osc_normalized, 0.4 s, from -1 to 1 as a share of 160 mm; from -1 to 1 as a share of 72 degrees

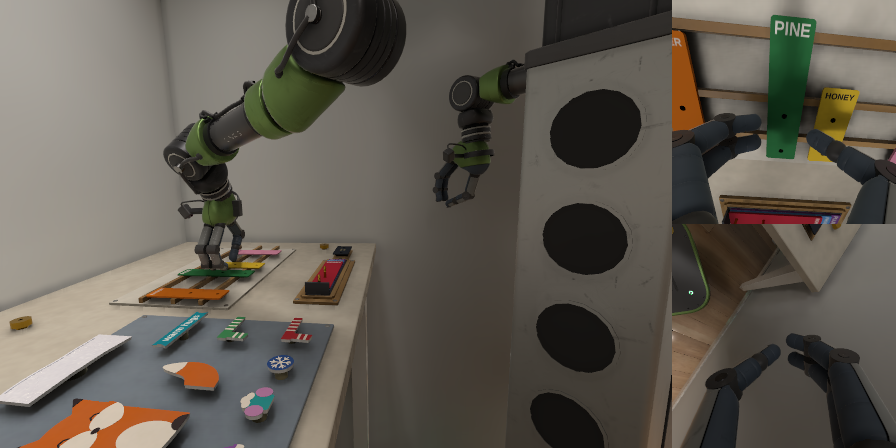R 278 -224 133, 53 0 -85, 85 0 53, 6, tips 0 -13 146, 12 11 147, -12 11 147. L 441 265 26, -1 0 -100, 70 -71 0, 44, tips 0 31 129, 12 -30 131, -12 -30 131. Base. Camera -231 466 218, 80 -57 -17, -58 -81 -3

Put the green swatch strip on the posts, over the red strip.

[0.000, 0.000, 0.000, 0.000, 0.000, 0.000, 0.91, 0.000, 0.000, 0.000, 0.000, 0.000, 0.000, 0.000, 0.000, 0.000, 0.006, 0.005, -0.009, -0.002, -0.002, 0.001, 0.30, 0.000, 0.000, 0.000, 0.000, 0.000, 0.000, 0.000, 0.000, 0.000, 0.000, 0.000, 0.000]
